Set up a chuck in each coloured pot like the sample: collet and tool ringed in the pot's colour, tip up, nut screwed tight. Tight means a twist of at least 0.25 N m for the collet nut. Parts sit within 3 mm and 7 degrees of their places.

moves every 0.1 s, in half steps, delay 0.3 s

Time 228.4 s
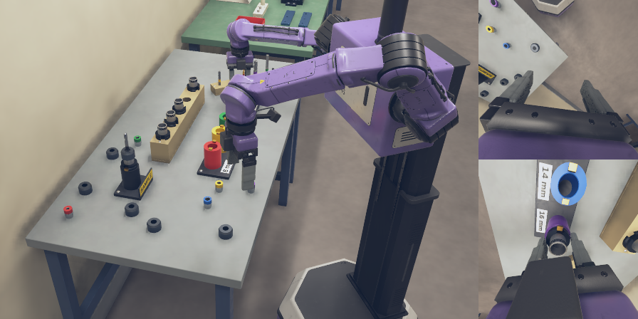C537 R501756709501600498401501486048e585705704 L502705508500600500534500406094e578620489

R467434505500528500500e466462523
R439440508500560500504e439452527
R412456513501590498500e416450527
R404472514503608499505
R405484515503616499500
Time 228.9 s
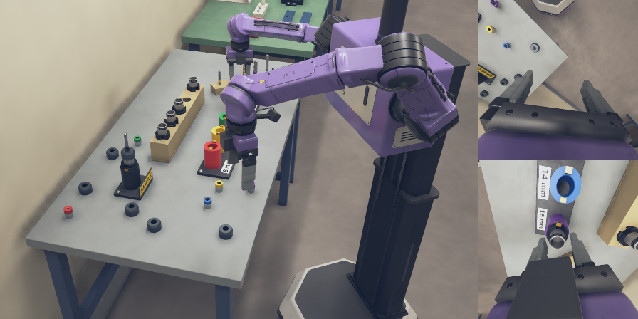C537 R500749709500600498400500490048e584702706 L502705508500600500534500406094e578620489

R410490514502618501503
R412494513502620501500
R412498513502620501500
R408502514502618501500
R406508513502614501500
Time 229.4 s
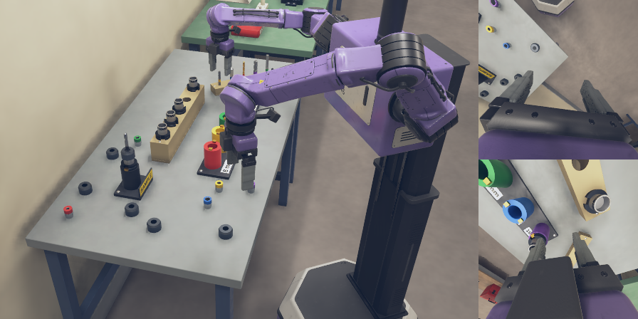C537 R481743712500600499421501561056e565689711 L502706508500600500534500406094e578620489

R416514514502596501500
R434518511501574503500
R460516509501542503500
R482510505501520503500
hold
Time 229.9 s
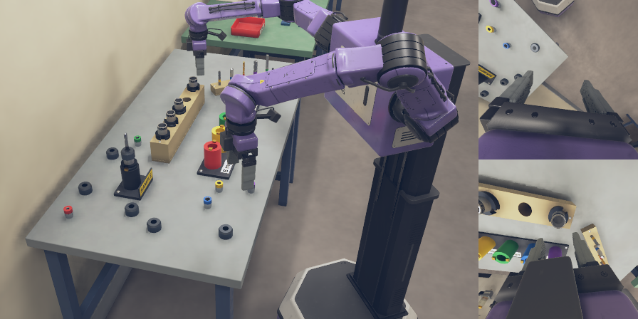C537 R462744714501600500493500600056e544675707 L502706508500600500534500406094e578620489

hold
hold
hold
hold
hold
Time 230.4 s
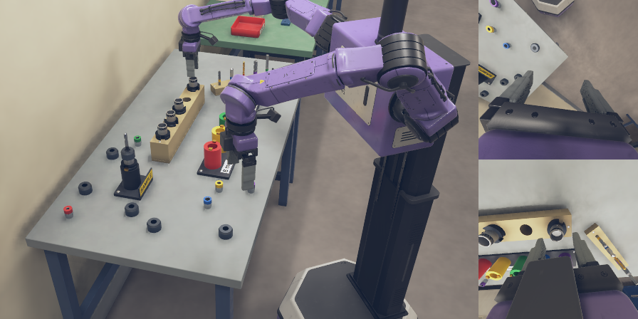C537 R457746716500600500513500599056e538672704 L502705508500600500534500406094e578620489

R499528497500500500497
R497556495498500499493
R497570495
R499560496
R501538498
R502520501
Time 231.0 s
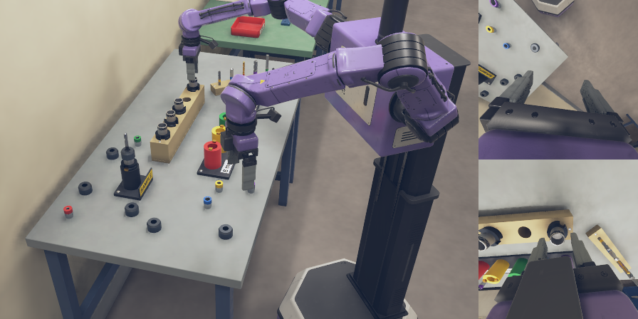C537 R457751715500600500513500599049e536672703 L503705508500600500534500406094e578620489

R502508501
hold
hold
R498500499500500500460
R500498500500500500460
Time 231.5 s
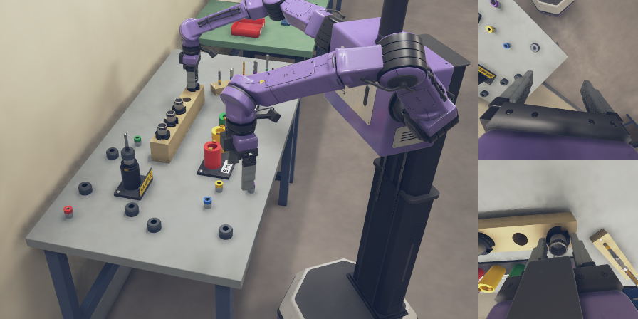C537 R457758715500600500513500599049e533672701 L502705508500600500534500406094e578620489

R500498500500500500460
hold
R500494500
R500470500500508500500
R500438500500518500500
R501408498499530502500
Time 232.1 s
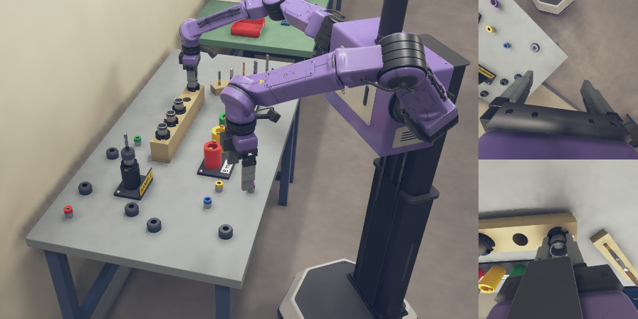C537 R456758715500600500512500599032e533672701 L502706508500600500534500406094e578620489

R506396495500538500500
R522406484500542500500
R541424469500542500500
R565448453500544500500
R580462443500546500500
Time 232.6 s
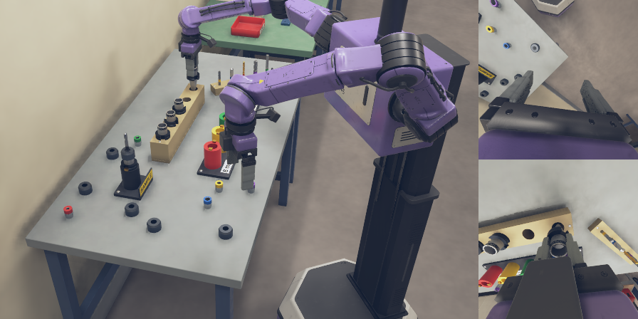C537 R457744715500600500530500596032e538672704 L502705508500600500534500406094e578620489

R591472436500548500500
R596480433500548500500
R597488429500550500500
R597492429498550499500
R596500431498550499500
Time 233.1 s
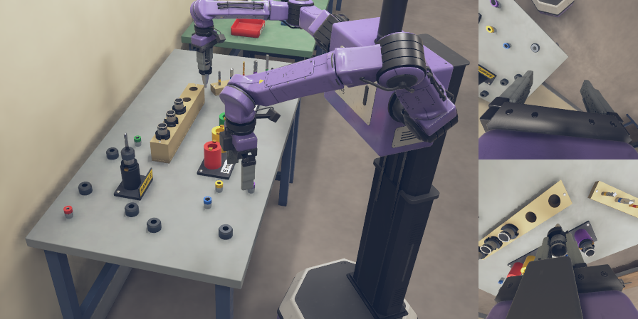C537 R471735704500600500559500581032e553682710 L502705508500600500534500406094e578620489

R593506435498546499500
R577520448501538498500
R554532460499528497500e543514496
R530554478499518497500e527522494
R512570489
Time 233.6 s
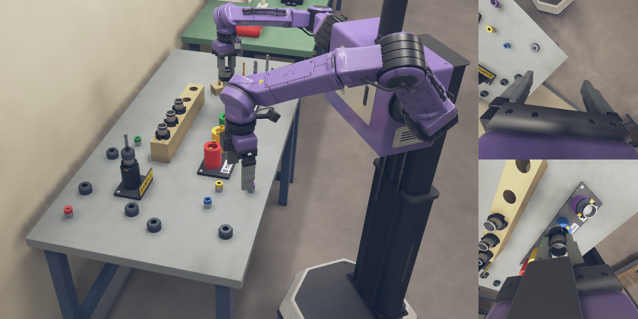C537 R491735690499600500584501555032e571690711 L502706508500600500534500406094e578620489

R503574497
R500564500
R502540501
R503518499
hold
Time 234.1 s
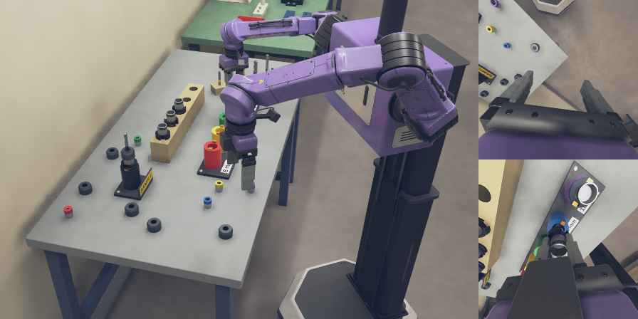C537 R496748687501600500589500546032e577693710 L502706508500600500534500406094e578620489

hold
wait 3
R501498498
R501500496
R501504496
R501508498
